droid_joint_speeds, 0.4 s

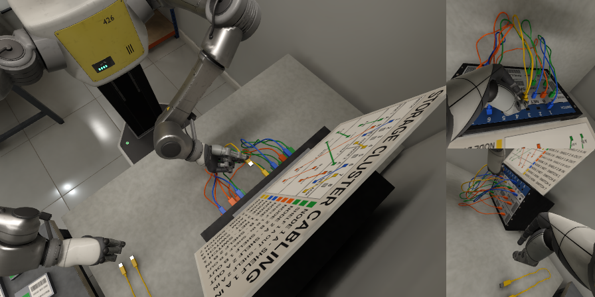R joints 70 89 -82 111 121 -23 -30, 621 -348 192, 13 21 -97, 66 71 25, 8, tips 16 34 134, 17 68 135, 7 47 80, -11 43 71. L joints 107 28 -110 105 68 -91 -31, 684 97 274, 70 71 -6, -1 10 99, 0, tips 17 -39 134, 17 -60 136, 7 -48 68, -11 -47 60. Torso joints 695. Base. Camera 829 -98 941, -29 24 -93, 65 76 -1

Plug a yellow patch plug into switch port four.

[0.00, 0.00, 0.00, 0.00, 0.00, 0.00, 0.00, 0.92, 0.000, 0.000, 0.000, 0.000, 0.000, 0.000, 0.000, 0.000, 0.000, 0.000, 0.000, 0.000, -0.11, -0.10, -0.04, -0.32, -0.13, 0.12, -0.25, 1.00, -0.002, 0.001, 0.000, 0.000, 0.000, 0.000, 0.000, 0.000, 0.000, 0.000, 0.000, 0.000, 0.001, 0.000, 0.000, 0.000]
